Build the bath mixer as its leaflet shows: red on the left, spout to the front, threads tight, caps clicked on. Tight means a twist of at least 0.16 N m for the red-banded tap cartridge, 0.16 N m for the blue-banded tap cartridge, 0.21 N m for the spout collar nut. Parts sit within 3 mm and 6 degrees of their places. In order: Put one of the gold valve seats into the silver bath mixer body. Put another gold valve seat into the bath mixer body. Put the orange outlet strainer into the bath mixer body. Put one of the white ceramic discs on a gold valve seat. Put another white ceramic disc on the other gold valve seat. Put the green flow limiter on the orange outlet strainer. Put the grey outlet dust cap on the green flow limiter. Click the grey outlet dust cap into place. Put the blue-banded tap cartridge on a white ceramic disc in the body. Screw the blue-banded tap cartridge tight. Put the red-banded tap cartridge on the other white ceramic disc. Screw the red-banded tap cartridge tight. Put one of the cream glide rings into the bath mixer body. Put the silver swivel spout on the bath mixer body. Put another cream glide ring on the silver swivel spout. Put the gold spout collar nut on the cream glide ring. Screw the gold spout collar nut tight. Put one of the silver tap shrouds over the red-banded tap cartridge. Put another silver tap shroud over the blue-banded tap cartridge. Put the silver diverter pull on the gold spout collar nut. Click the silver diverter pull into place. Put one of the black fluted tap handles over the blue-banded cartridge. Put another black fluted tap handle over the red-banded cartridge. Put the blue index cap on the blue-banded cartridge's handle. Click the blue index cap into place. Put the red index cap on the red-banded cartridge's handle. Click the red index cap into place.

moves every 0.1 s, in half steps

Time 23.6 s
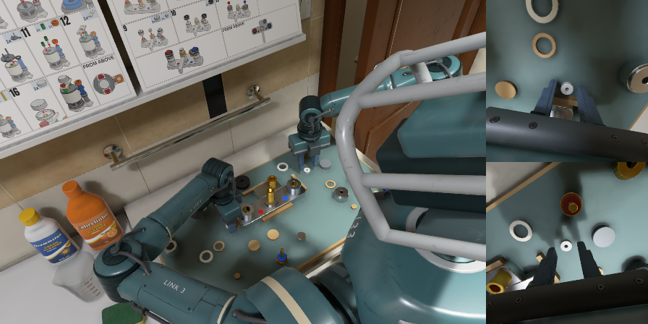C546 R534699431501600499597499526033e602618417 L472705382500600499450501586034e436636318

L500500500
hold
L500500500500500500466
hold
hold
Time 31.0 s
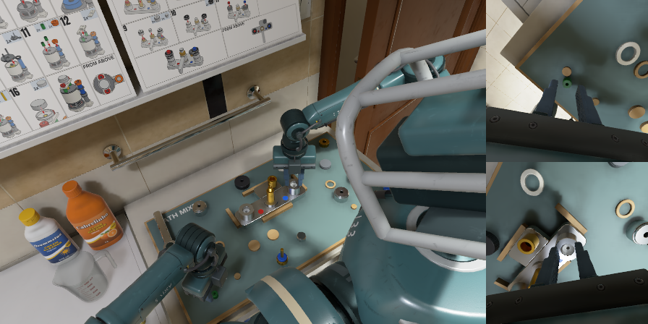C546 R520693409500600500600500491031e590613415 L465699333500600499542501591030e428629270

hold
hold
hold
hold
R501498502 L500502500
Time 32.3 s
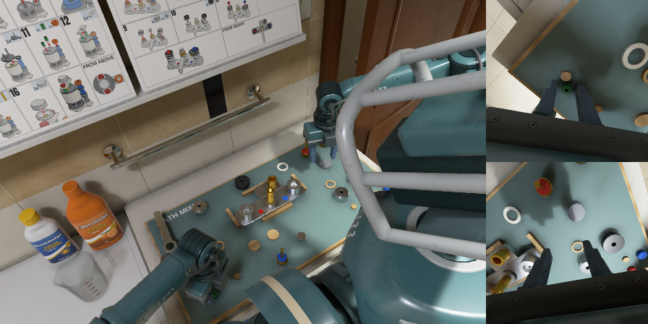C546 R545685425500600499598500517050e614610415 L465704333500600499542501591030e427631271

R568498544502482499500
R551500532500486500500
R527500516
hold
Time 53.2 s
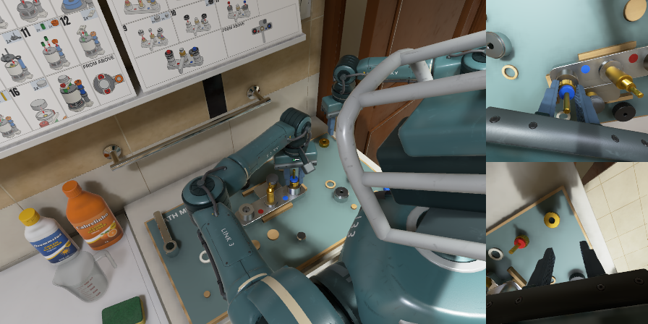C546 R560684451500600499597500525041e622614414 L520692408500600499400500494027e471634351

L500504500500542500500
L500504500500582500500
L500504500500598500500
L502504499500600500500
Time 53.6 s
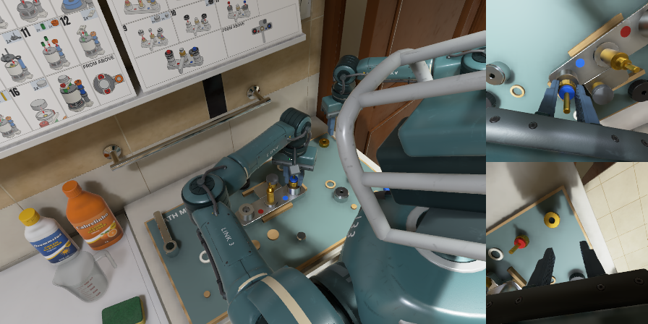C546 R560684451500600499597500525041e622614414 L519692408500600499409500542027e471633351

L503504501500600500500
L503504501500600500500
L502504499500600500500
L503504498500600500500
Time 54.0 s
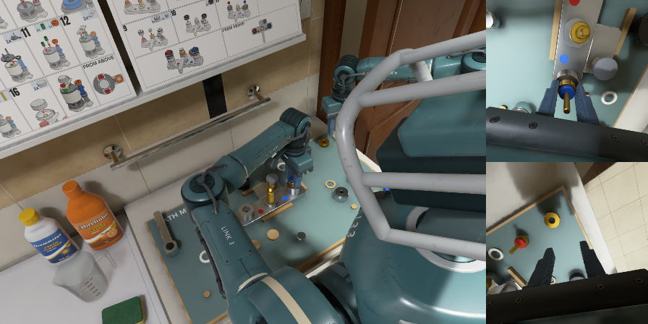C546 R560684451500600499597500525041e622614414 L519692408500600500462500593027e470632352

L503504498500600500500
L503504498499602498500
L503504498499602498500
L503504498500600500500
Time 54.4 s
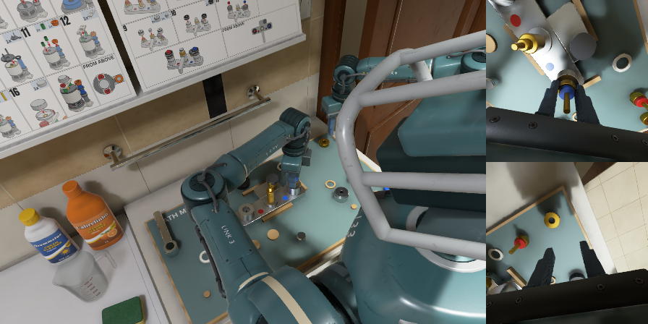C546 R560684451500600499597500525041e622614414 L519692408500600500536500593027e470631352

L502504496500600500500
L504504495498600501500
L502504496498600501500
L502504496497600499500
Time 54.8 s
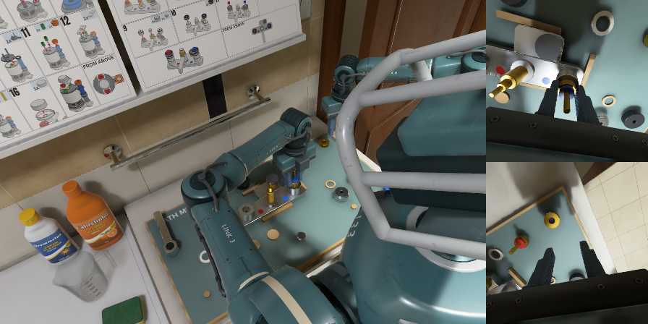C546 R560684451500600499597500525041e622614414 L519692408500600500590500544027e470630352

L502504496497600499500
L501504494498602501500
L501504494498602501500
L500504496498594501500
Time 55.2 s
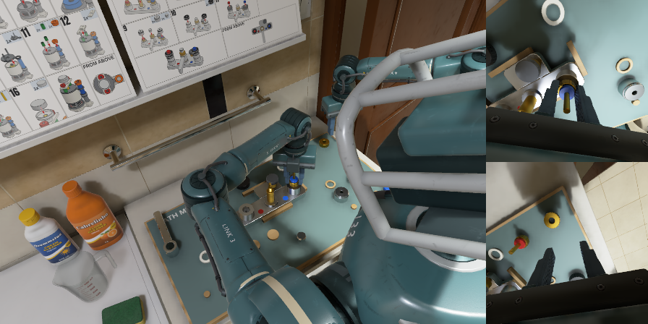C546 R560684451500600499597500525041e622614414 L520692408500600500595500470027e471629352

L500504496498558501500
L500504496498520501500
hold
hold
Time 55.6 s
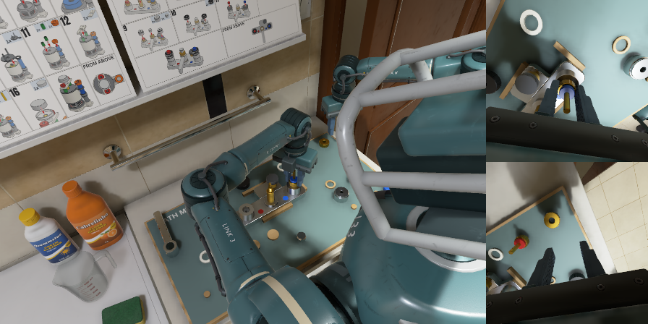C546 R560684451500600499597500525041e622614414 L520692408500600500584500446027e471629352

L500504496498500501510
hold
hold
hold
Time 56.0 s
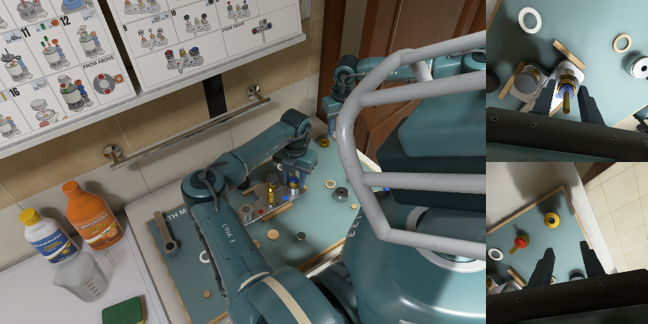C546 R560684451500600499597500525041e622614414 L520693408500600499584500446037e471630352

L500500500500476500500
L498500501500436500500
L498500501500408500500
L500500500500398500500
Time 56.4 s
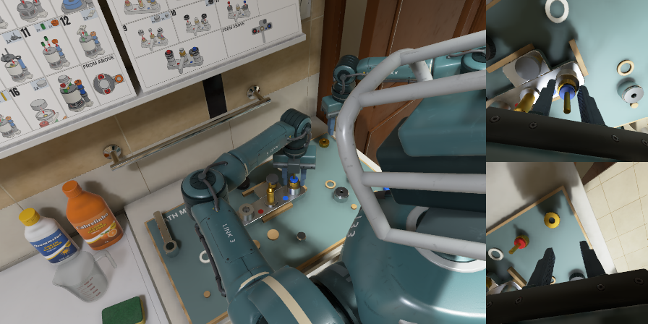C546 R560684451500600499597500525041e622614414 L520693408500600499600500494037e471630352

L500500500500396500500
L500500500500396500500
L500500500500396500500
L500500500500398500500
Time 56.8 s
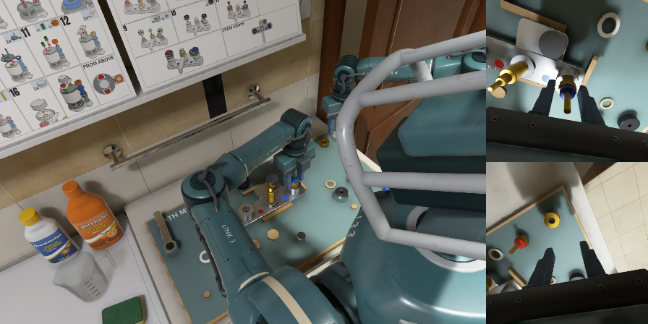C546 R560684451500600499597500525041e622614414 L520693408500600499575501567037e471630352

L500500500500398500500
L500500500500396500500
L500500500500396500500
L500500500500398500500
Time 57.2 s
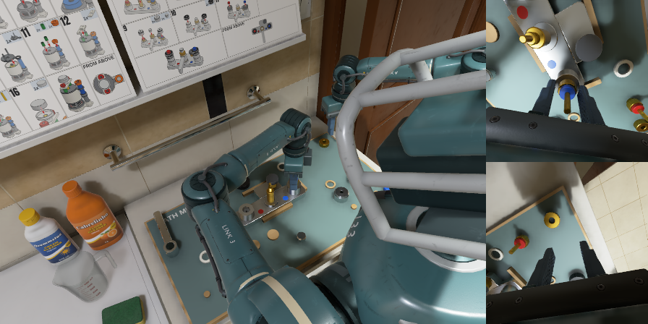C546 R560684451500600499597500525041e622614414 L520693408500600499506501600037e471631352

L500500500500398500500
L500500500500398500500
L500500500500396500500
L500500500500396500500
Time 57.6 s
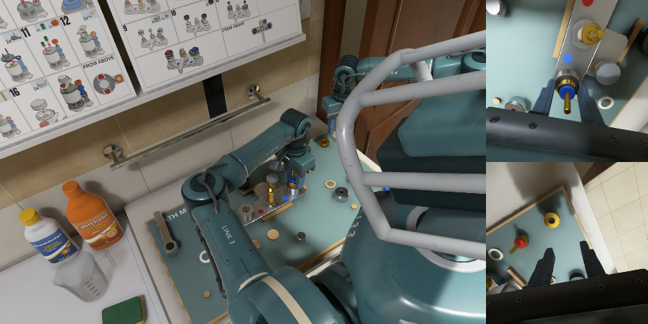C546 R560684451500600499597500525041e622614414 L520693408500600499434501575037e471631352

L500500500501396502500
L500500500501398502500
L500498500500398500500
L500500500500398500500e503512501
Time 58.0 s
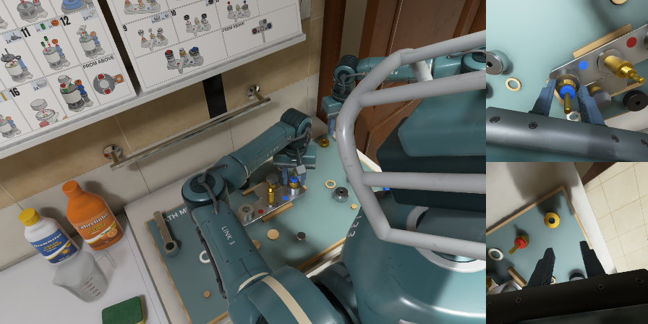C546 R560684451500600499597500525041e622614414 L520692408500600499400500507037e471632352

L500500500500396500500
L500500500500398500500
L500500500500398500500
L500500500500396500500
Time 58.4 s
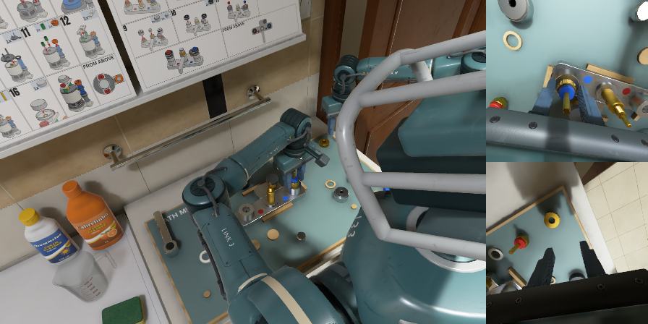C546 R560684451500600499597500525041e622614414 L520693408500600499424499435037e471634351

L500500500500396500500
L500500500500398500500
L500500500500398500500
L500500500500396500500
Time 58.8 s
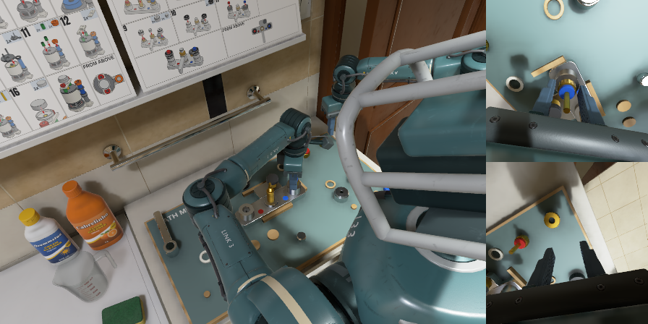C546 R560684451500600499597500525041e622614414 L520693408500600499491499400037e471635351

L500500500500396500500
L500500500500396500500
L500500500500420500500
L500500500500462500500
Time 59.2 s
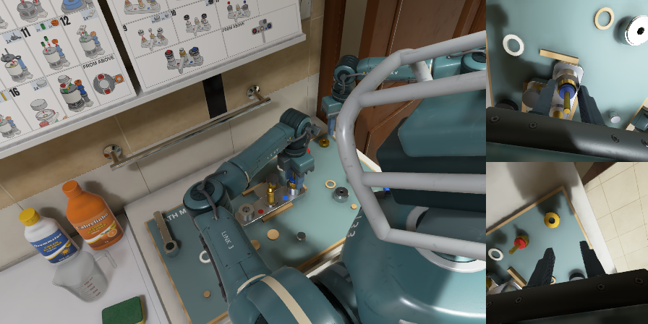C546 R560684451500600499597500525041e622614414 L520693408500600500553500416037e471637351

hold
hold
L500500500500502500463
hold
hold
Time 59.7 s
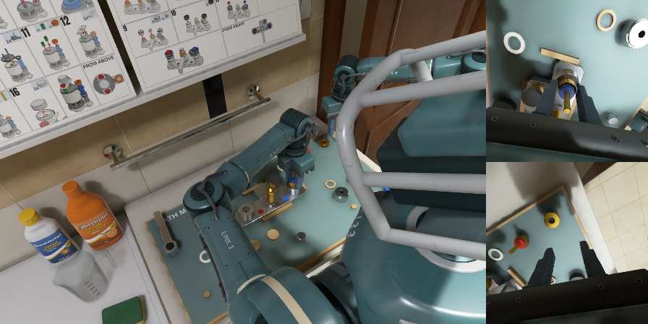C546 R560684451500600499597500525041e622614414 L520693408500600500554500416028e471637351

hold
L500500500500506500500
L500500500500542500500
L500500500500582500500
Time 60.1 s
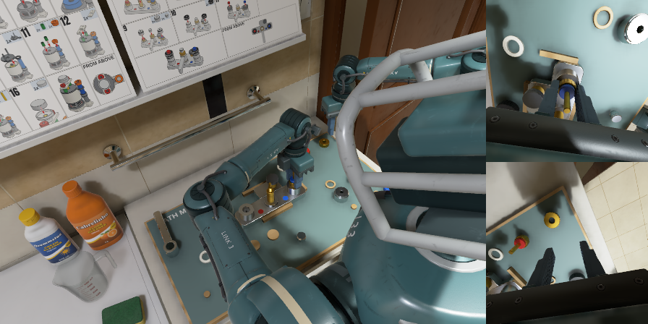C546 R560684451500600499597500525041e622614414 L520693408500600500543500410027e471637351

L500500500500600500500
L500500500500604500500
L502500499500604500500
L502500499500604500500
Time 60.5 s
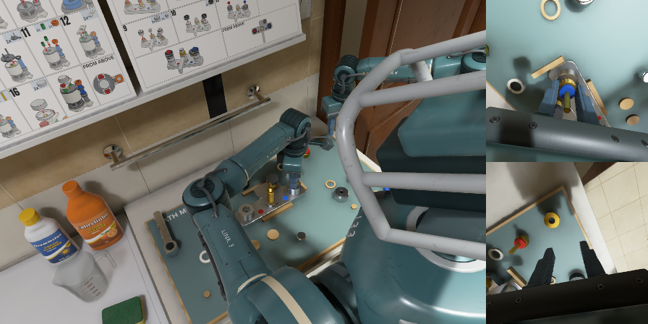C546 R560684451500600499597500525041e622614414 L520693408500600499468499405027e471635351

L502500499500604500500
L501500497500604500500
L501500497500604500500
L501500497500602500500
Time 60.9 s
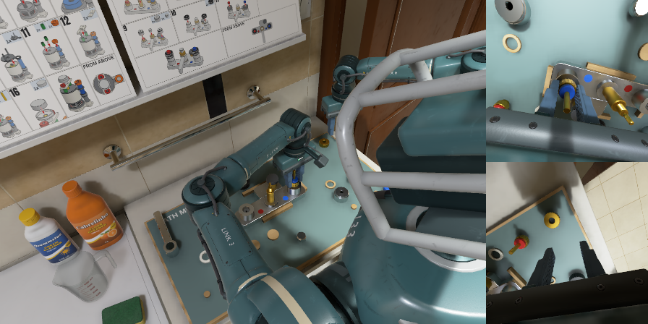C546 R560684451500600499597500525041e622614414 L520693408500600499410500456027e471634351

L501500497500602500500
L501500497500604500500
L499500498500604500500
L499500498500604500500
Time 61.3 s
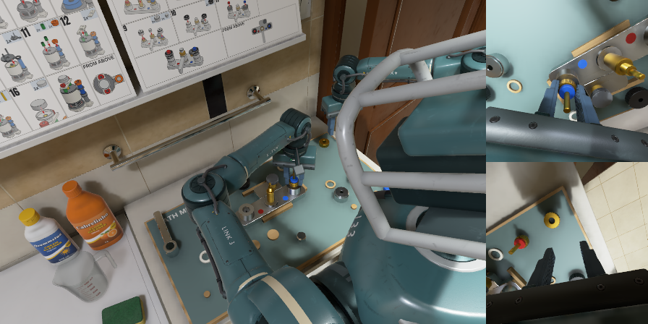C546 R560684451500600499597500525041e622614414 L520693408500600499405500532027e471632352

L499500498500602500500
L499500498500604500500
L499500498500604500500
L499500498500604500500
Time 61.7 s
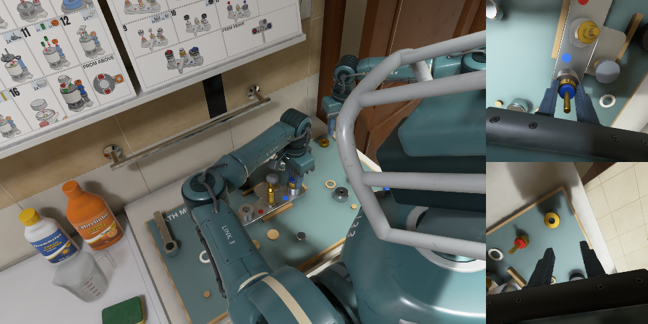C546 R560684451500600499597500525041e622614414 L520693408500600499455500589027e471631352

L499500498500604500500
L499500498500604500500
L499500498500602500500
L499500498500602500500
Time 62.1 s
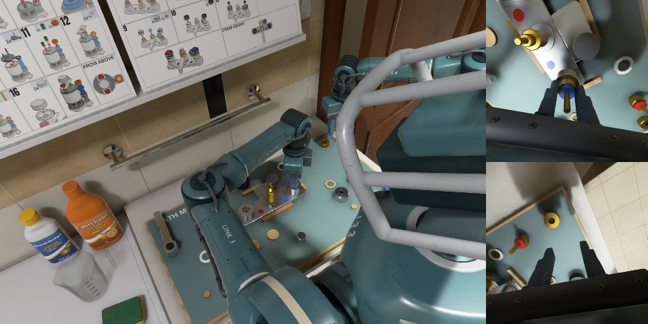C546 R560684451500600499597500525041e622614414 L520693408500600499531501595027e471631352

L500500500500602500500
L500500500500604500500
L500500500500604500500
L500500500500604500500
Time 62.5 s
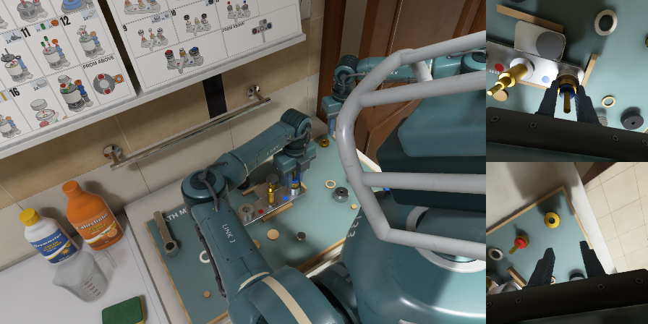C546 R560684451500600499597500525041e622614414 L520693408500600499589500546027e471630352

L500500500500602500500
L500500500500602500500
L500500500500604500500
L500500500500598500500
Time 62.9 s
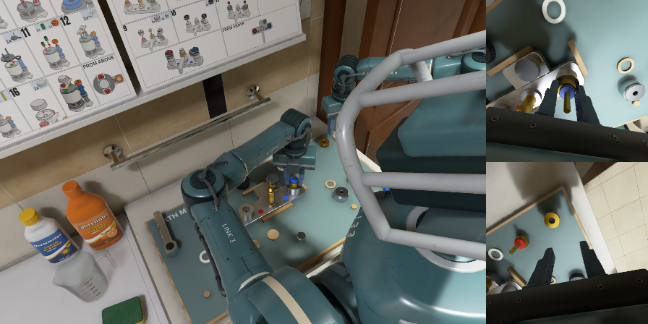C546 R560684451500600499597500525041e622614414 L520693408500600499596500471027e471629352

L500500500500560500500
L500500500500522500500
hold
hold
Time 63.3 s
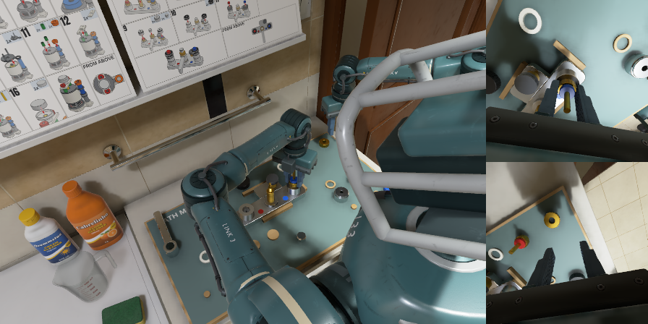C546 R560684451500600499597500525041e622614414 L520693408500600499584500446027e471629352

L500500500500498500510
L500500500500498500509
hold
hold
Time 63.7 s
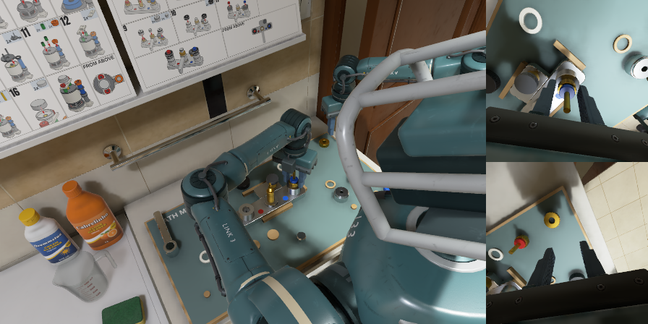C546 R560684451500600499597500525041e622614414 L520693408500600499584500446036e471629352

L500500500500494500500
L500500500500458500500
L500500500500418500500
L500500500500400500500
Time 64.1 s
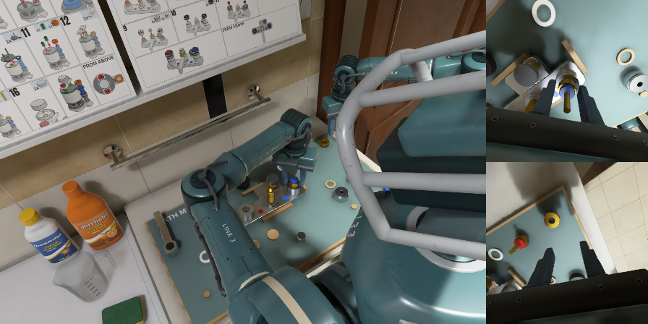C546 R560684451500600499597500525041e622614414 L520693408500600499597500475036e471629352

L500500500500396500500
L500500500500398500500
L500500500500398500500
L500500500500396500500
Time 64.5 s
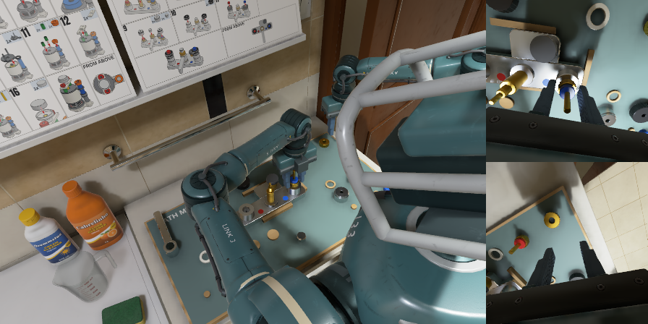C546 R560684451500600499597500525041e622614414 L520693408500600499586501550036e471630352

L500500500500396500500
L500500500500396500500
L500500500500396500500
L500500500500398500500
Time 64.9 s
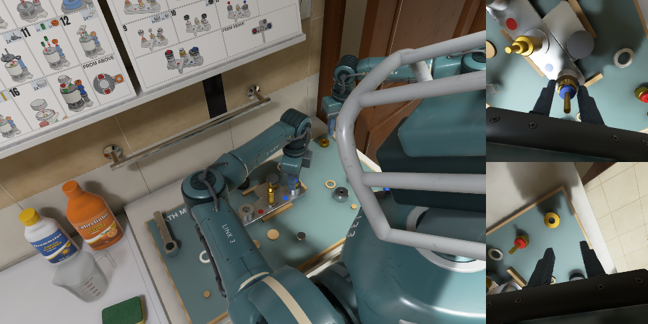C546 R560684451500600499597500525041e622614414 L520693408500600499525501597036e471630352

L500500500500398500500e499510498
L500500500500396500500
L500500500500396500500
L500500500500398500500
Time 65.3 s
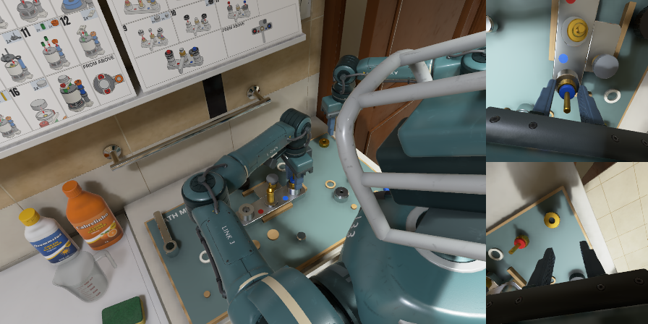C546 R560684451500600499597500525041e622614414 L520693408500600499450501587036e471632352

L500500500500396500500
L500500500501396502500
L500500500501398502500
L502500499500398500500
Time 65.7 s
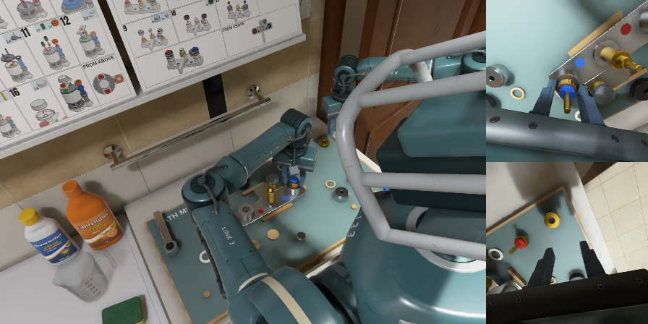C546 R560684451500600499597500525041e622614414 L520693408499600500404500527036e471633352

L500500500500396500500
L498500501500396500500
L500500500500396500500
L500500500500396500500
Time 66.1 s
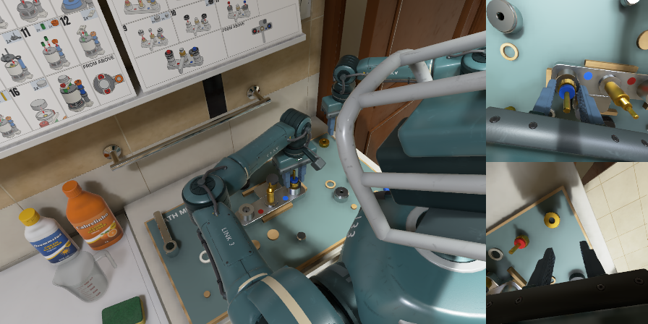C546 R560684451500600499597500525041e622614414 L520693408500600499413499451036e471634351

L500500500500398500500
L500500500500398500500
L500500500500396500500
L500500500500396500500
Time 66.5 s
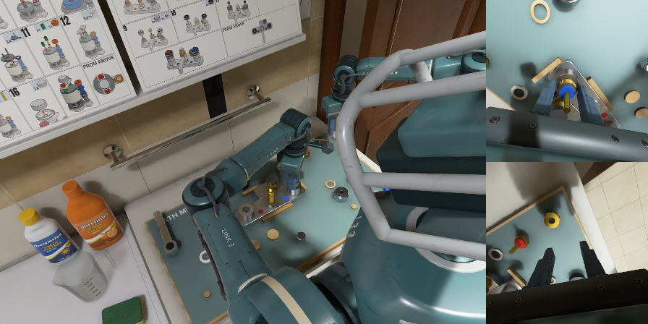C546 R560684451500600499597500525041e622614414 L520693408500600499473499404036e471635351

L500500500500398500500
L500500500500398500500e501514497
L500500500500404500500
L500500500500440500500
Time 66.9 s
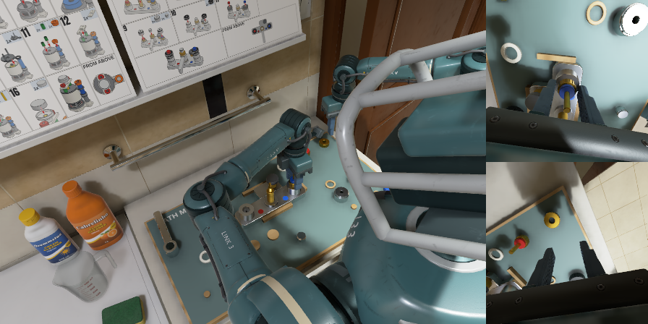C546 R560684451500600499597500525041e622614414 L520693408500600500546500411036e471637351

L500500500500478500500
hold
hold
L500500500500500500464
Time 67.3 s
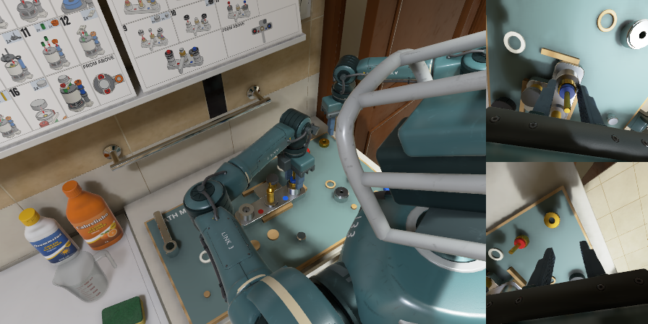C546 R560684451500600499597500525041e622614414 L520693408500600500555500416036e471637351

hold
hold
hold
L500500500500508500500
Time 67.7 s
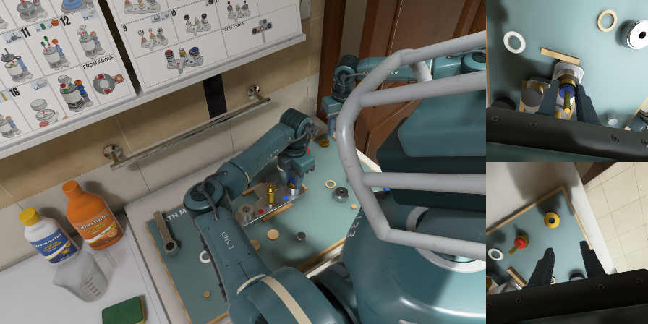C546 R560684451500600499597500525041e622614414 L520693408500600500555500416027e471637351

L500500500500544500500
L500500500500582500500
L500500500500600500500
L500500500500604500500
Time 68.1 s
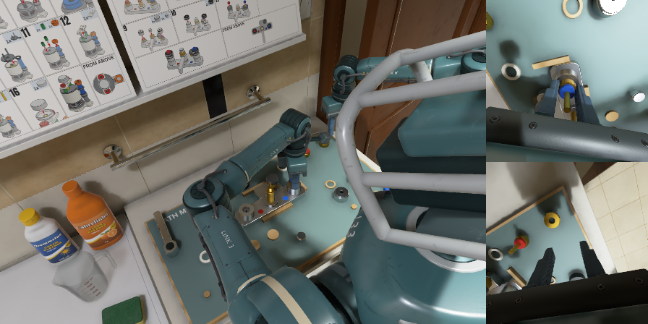C546 R560684451500600499597500525041e622614414 L520693408500600500497500400027e471636351

L500500500500602500500
L500500500500602500500
L500500500500604500500
L502502499500604500500
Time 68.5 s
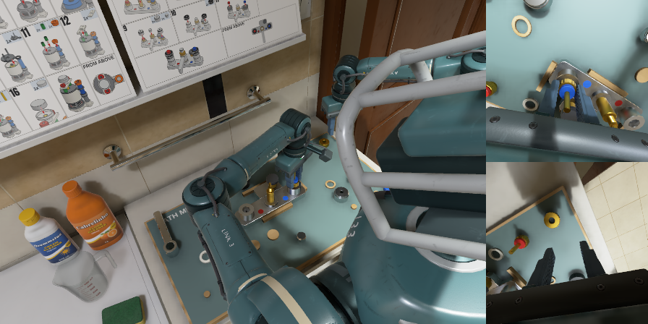C546 R560684451500600499597500525041e622614414 L520693408500600499427500431027e471634351

L502502499500604500500
L501502497500604500500
L499502498500602500500
L499502498500602500500
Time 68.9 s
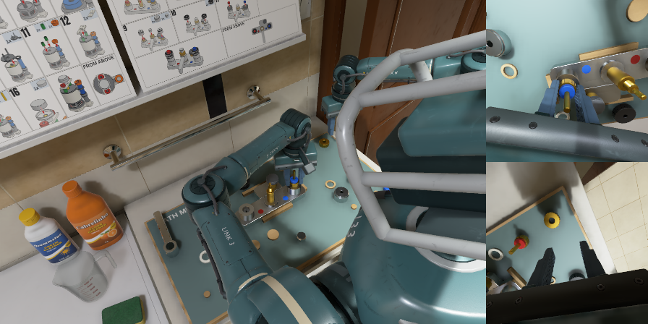C546 R560684451500600499597500525041e622614414 L520693408500600500400500502027e471633351

L499502498500604500500
L499502498500604500500
L499502498500604500500
L499502498500604500500
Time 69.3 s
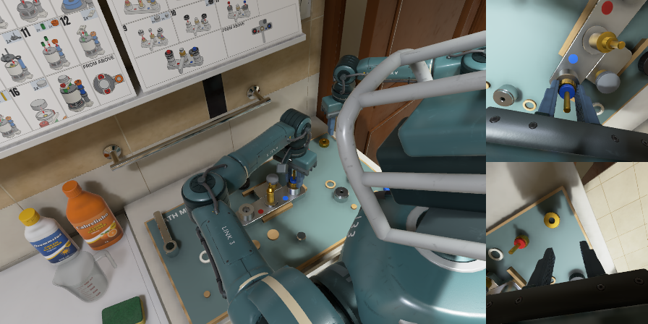C546 R560684451500600499597500525041e622614414 L520693408500600500431500572027e471632352

L499502498500602500500
L499502498500602500500
L499502498500604500500
L499502498500604500500
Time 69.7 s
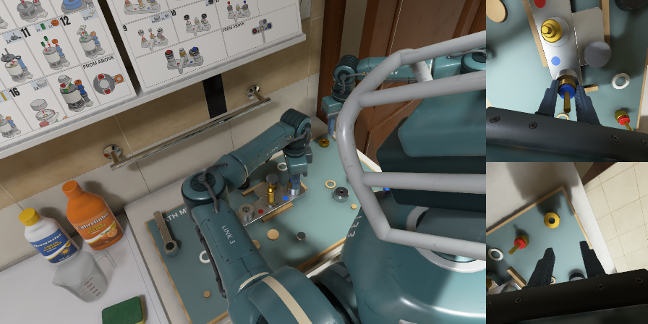C546 R560684451500600499597500525041e622614414 L520693408500600499501501600027e470631352

L499502498500602500500
L500502500500604500500
L500502500500604500500
L500502500500602500500
